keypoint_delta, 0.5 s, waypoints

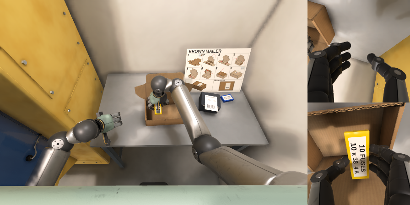R 26 682 469, 0 98 20, -100 1 -4, 37, tips 0 -27 145, 23 27 146, 0 27 146, -23 27 146. L -209 632 341, 11 78 61, -97 22 -11, 33, tips 0 27 145, 23 -24 146, 0 -24 146, -23 -25 147. Base. Head 0 54. Camera 1643, 0 81 58, 100 0 0

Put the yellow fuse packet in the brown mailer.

R504575521486505465515505467t500512496i500493498m500493498r500493498 L501500500496501499505499500t500500500i500500500m500500500r500500500 B500500500 E499500
